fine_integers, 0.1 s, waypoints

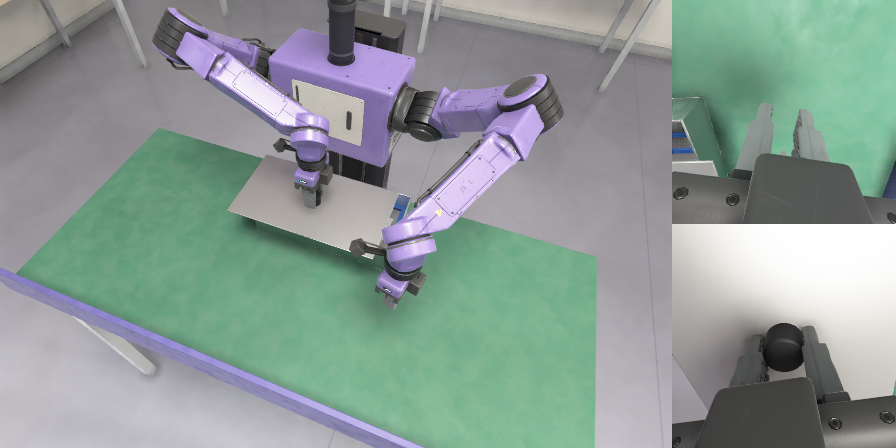R 319 52 141, 0 0 -100, 100 7 0, 33. L 498 332 160, 0 0 -100, 99 -16 0, 22. Base. Camera 891 383 923, -54 -25 -81, -43 90 1
31886,5236,14128,21403,22983,-80,3307,49796,33214,16025,-23927,-20339,-17,2194,0,0,0

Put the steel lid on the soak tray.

27454,7550,13128,21483,22928,58,0,49682,33293,15973,-24034,-20253,-20,2194,-1,1,14
